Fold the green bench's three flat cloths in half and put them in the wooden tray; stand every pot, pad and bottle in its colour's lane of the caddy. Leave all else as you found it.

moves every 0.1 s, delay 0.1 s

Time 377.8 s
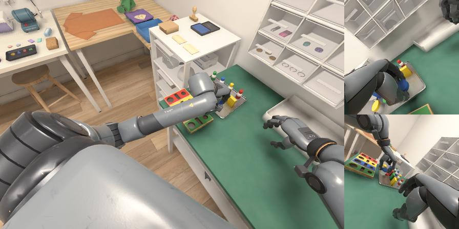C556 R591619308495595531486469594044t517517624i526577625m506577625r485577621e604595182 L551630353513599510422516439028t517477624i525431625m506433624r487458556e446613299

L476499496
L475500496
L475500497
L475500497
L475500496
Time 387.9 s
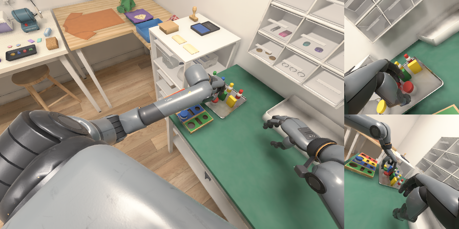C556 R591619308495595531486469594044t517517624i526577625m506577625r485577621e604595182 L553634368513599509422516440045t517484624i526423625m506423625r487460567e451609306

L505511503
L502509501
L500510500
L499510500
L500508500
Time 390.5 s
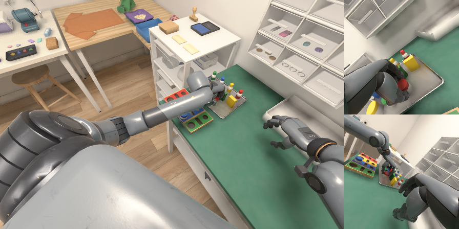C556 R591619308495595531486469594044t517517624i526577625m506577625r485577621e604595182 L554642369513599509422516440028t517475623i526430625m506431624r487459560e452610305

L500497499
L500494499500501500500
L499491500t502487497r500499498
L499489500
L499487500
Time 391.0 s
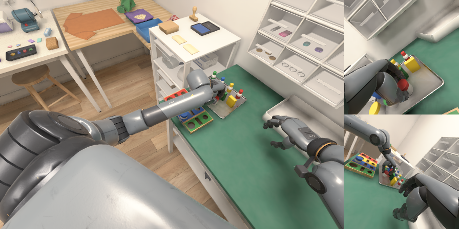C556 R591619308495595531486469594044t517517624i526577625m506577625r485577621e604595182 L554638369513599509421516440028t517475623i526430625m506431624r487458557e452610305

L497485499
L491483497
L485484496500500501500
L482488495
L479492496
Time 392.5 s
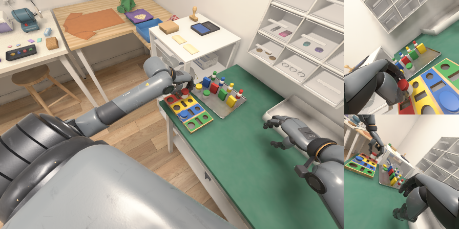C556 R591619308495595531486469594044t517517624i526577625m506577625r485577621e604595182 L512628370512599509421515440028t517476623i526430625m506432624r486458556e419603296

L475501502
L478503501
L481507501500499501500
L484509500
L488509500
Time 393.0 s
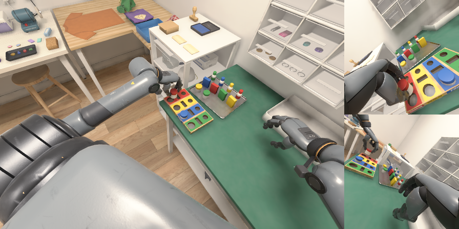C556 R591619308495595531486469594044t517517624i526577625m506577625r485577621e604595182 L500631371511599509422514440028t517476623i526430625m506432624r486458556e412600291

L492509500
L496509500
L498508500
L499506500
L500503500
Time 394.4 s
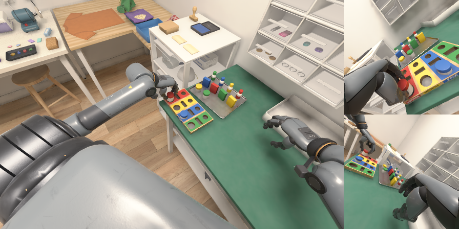C556 R591619308495595531486469594044t517517624i526577625m506577625r485577621e604595182 L498636370511599509422514440028t517476623i526430625m506432624r486458556e411600288

L499502500501500498500
L499503500500500498500
L500503500
L500503500
L500503500
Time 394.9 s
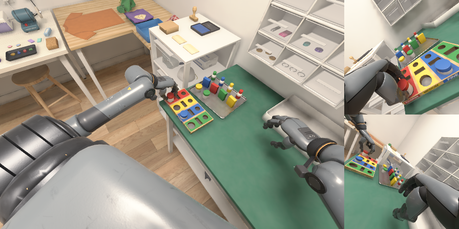C556 R591619308495595531486469594044t517517624i526577625m506577625r485577621e604595182 L498637371514599510422517440028t517476623i526430625m506432624r486458556e411601287

L500503500
L500503500
L500503500
L500504500
L500504499
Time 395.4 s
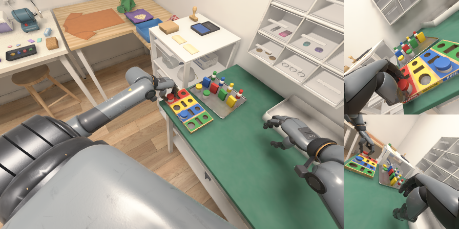C556 R591619308495595531486469594044t517517624i526577625m506577625r485577621e604595182 L498639371514599509422517440028t517476623i526430625m506432624r486458556e411601287

L500503500
L500502500
hold
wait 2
Lt500494499i500504499m500503499
Lt500499500i500501500m500501500
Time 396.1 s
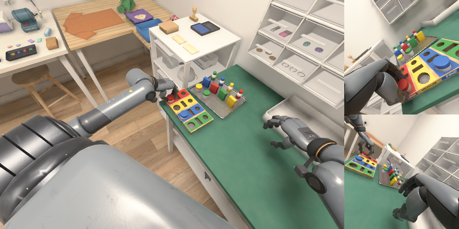C556 R591619308495595531486469594044t517517624i526577625m506577625r485577621e604595182 L498640371514599509422517440028t517476623i526430625m506432624r486458556e411602286

Lt500501500i500499500m500499500
Lt500501500i500498500m500498500
Lt500502500i500497500m500497500
Lt500502500i500497500m500497500
Lt500506500i500495500m500494500r500501504
Lt500505500r500502506
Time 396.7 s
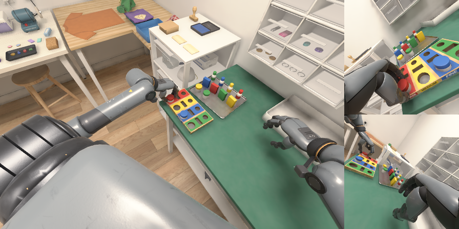C556 R591619308495595531486469594044t517517624i526577625m506577625r485577621e604595182 L498640371514599509422517440036t517479624i526426625m506428625r486458556e411602286

Lr500502508
hold
Lr500500504
hold
L500499500
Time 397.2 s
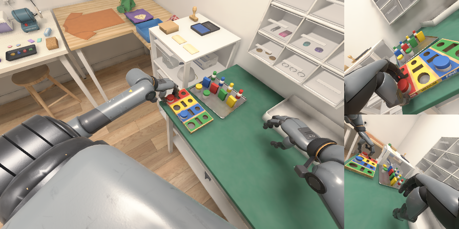C556 R591619308495595531486469594044t517517624i526577625m506577625r485577621e604595182 L498640371514599509422517440044t517483624i526423625m506423625r487460566e411602286

L500497500
L500494500
L500492500
L500491500
L501490500
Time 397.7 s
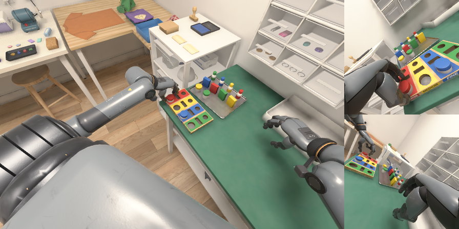C556 R591619308495595531486469594044t517517624i526577625m506577625r485577621e604595183 L498637371514599510422517440044t517484624i526423625m506423625r487460566e411601287

L501492501
L501494501
L501496501
hold
hold
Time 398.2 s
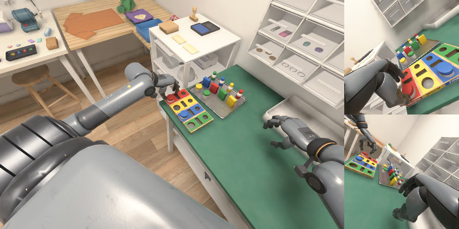C556 R591619308495595531486469594044t517517624i526577625m506577625r485577621e604595182 L498634371514599509422517440044t517484624i526423625m506423625r487460566e411600288

hold
L504498501
L509496502
L516494503
L520494503500499500500
L524495504501498500500
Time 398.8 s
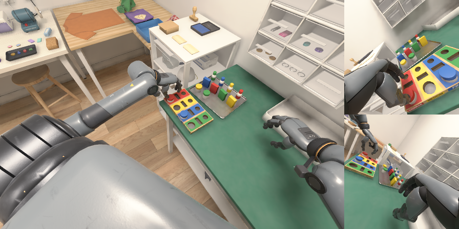C556 R591619308495595531486469594044t517517624i526577625m506577625r485577621e604595182 L503632372514599510422517440044t517484624i526423625m506423625r487460566e415602292

L528499504501498501500
L533500505500498501500
L536500505500498500500
L538500505500498500500
L538500504501498500500
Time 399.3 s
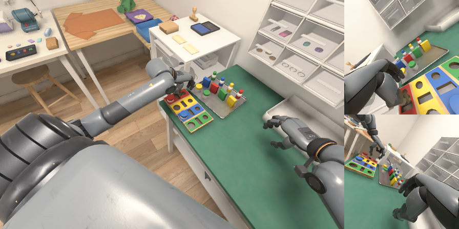C556 R591619308495595531486469594044t517517624i526577625m506577625r485577621e604595182 L520632375513599510424516437044t517484624i526423625m506423625r487460566e429606300

L535500504501498500500
L532500505500498500500
L527501505
L522502505
L519505505
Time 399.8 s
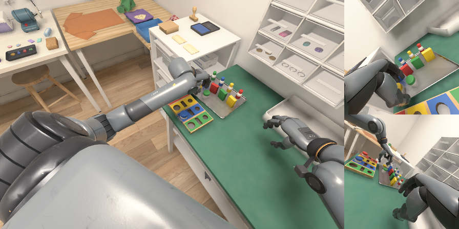C556 R591619308495595531486469594044t517517624i526577625m506577625r485577621e604595182 L538632378512599511426516434044t517484624i526423625m506423625r487460566e444608306

L516507505
L512510503
L507510502
L504510501
L502509500
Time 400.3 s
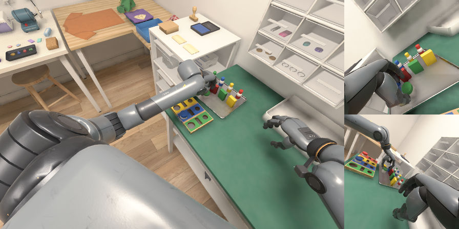C556 R591619308495595531486469594044t517517624i526577625m506577625r485577621e604595182 L545637380512599511426516434044t517484624i526423625m506423625r487460566e449608307

L500509500
L500509500
L500507500
L499506500
hold
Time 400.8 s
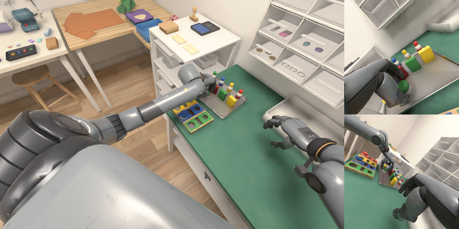C556 R591619308495595531486469594044t517517624i526577625m506577625r485577621e604595182 L545641380512599511426516434044t517484624i526423625m506423625r487460566e449609306

hold
hold
Lt500494500i499506500m500505500
hold
Li499506500m500505500
Lt500496500i499506500m500505500
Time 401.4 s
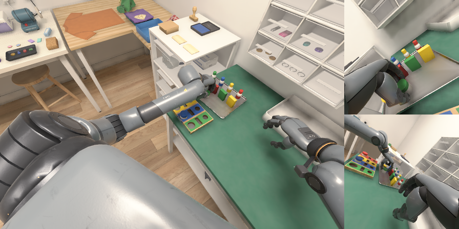C556 R591619308495595531486469594044t517517624i526577625m506577625r485577621e604595182 L545642380512599511426516434035t517479624i526428625m506428625r487460566e449609306

Lt500496500i499506500m500505500
Lt500501500i500501500m500505500
Lt500497499i500503499m500501499
Lt501491499i500505499m500502499r500500499
Lt501486497i499507498m500504498r500500497
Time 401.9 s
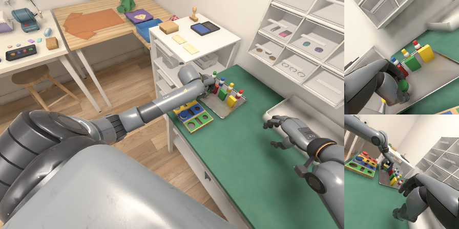C556 R591619308495595531486469594044t517517624i526577625m506577625r485577621e604595182 L545642380512599511426516434031t516479624i525431625m506432624r487460566e449609306

Lt501489498i500506499m500503499
Lm500504499r500500497
Lr500500497
Li499507498
Lt502490498r500500497
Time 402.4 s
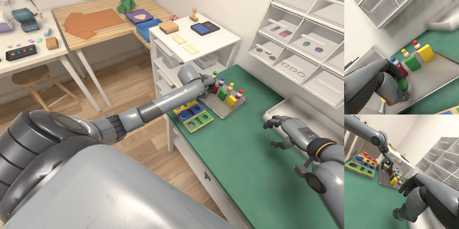C556 R591619308495595531486469594044t517517624i526577625m506577625r485577621e604595182 L545642380512599511426516434029t516477624i525431625m506432624r487460561e449609306

Lt502489498
L500498500r500499497
L500496500
L500493500500499500500t501488497m500504498r500499498
L500491500m500505498r500499499
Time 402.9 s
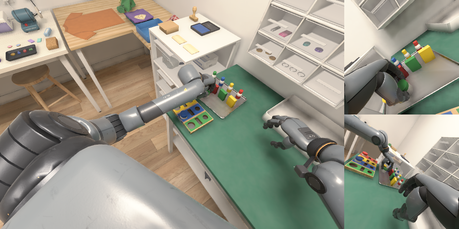C556 R591619308495595531486469594044t517517624i526577625m506577625r485577621e604595182 L545640380512599511427516434029t517477624i525432625m506432624r487459558e449609306

L499488499i499507498r500499499
L499486499
L496485496t501487498
L492483492i499508499
L489484489t502486497
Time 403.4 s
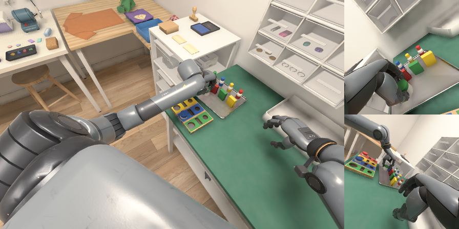C556 R591619308495595531486469594044t517517624i526577625m506577625r485577621e604595182 L543633378512599511427516434029t516477624i525432625m506432624r486458557e447608306

L488488487
L487492483
L487496478500501500500
L488498473
L489498469500502500500
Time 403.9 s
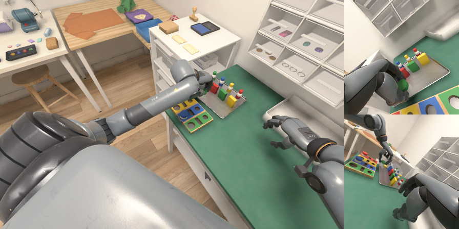C556 R591619308495595531486469594044t517517624i526577625m506577625r485577621e604595182 L536629367513599511426517434028t517476624i525431625m506432624r486458557e439610300

L489498466500503500500
L489499464
L490499463499502500500
L490499465499503501500
L489499469
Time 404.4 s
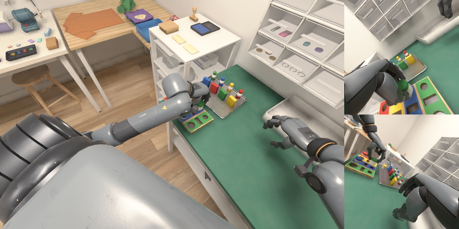C556 R591619308495595531486469594044t517517624i526577625m506577625r485577621e604595183 L531628348513599511423517438028t517476624i525431625m506432624r486458557e429612289

L489500473
L490501477500501500500
L490503482
L490507485
L490510487
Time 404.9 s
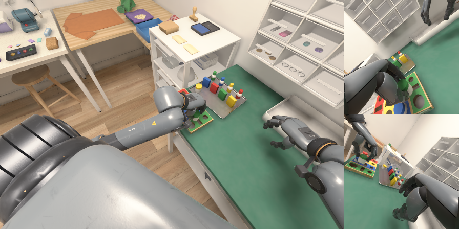C556 R591619308495595531486469594044t517517624i526577625m506577625r485577621e604595182 L525629336513599511423517439028t517476624i525431625m506432624r486458557e422612279

L492510491
L496509495
L498508498
L499508499
L499507499
